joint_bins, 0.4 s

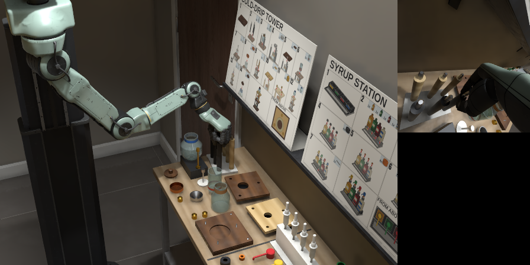R joints -106 29 72 -33 -84 62, -4 648 155, 0 0 -100, 74 68 0, 9, tips 19 36 149, 21 74 150, 8 52 90, -13 48 79. Torso joints 757. Base. Camera 1899 -165 1520, -79 30 -54, 36 93 -1

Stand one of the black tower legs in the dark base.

128 128 128 128 128 128 0 129 137 125 129 120 125 128 128 123 128 128 124 128 128 128 128
